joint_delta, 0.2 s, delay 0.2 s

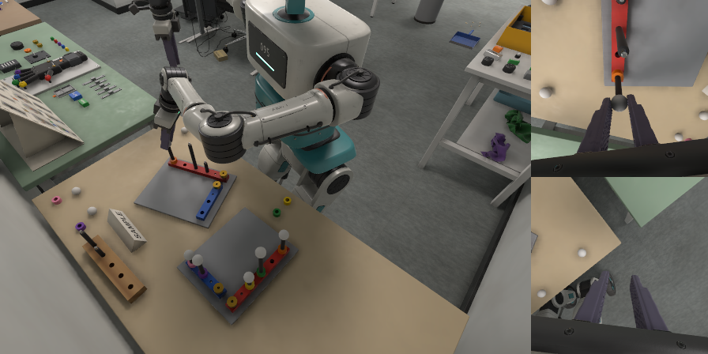R joints 80 92 -65 126 -81 102 62, 306 -399 226, 1 0 -100, -45 -89 0, 35. L joints 88 0 -96 90 -108 72 56, 442 -133 122, 26 -22 -94, 62 79 -1, 25. Torso joints 346. Base. Camera 489 645 804, -30 -56 -77, -88 47 0

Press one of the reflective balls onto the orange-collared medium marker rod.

R502498502498502504500500 L499494499488516510489475 T499 B500500500
